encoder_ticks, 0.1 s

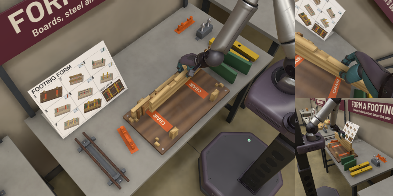R joints 6 46 43 127 60 -47 -49, 437 180 1029, 0 0 -100, 100 1 0, 13, tips 15 34 124, 25 61 125, 8 62 125, -10 43 56, -22 42 51. Torso joints 871. Base. Camera -44 867 2154, 38 -35 -85, -69 -72 -1
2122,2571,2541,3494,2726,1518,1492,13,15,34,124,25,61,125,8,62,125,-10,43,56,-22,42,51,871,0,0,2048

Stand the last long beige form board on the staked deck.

2040,2598,2578,3548,2748,1414,1583,0,19,63,111,22,46,119,6,46,117,-10,43,56,-22,42,51,871,0,0,2048
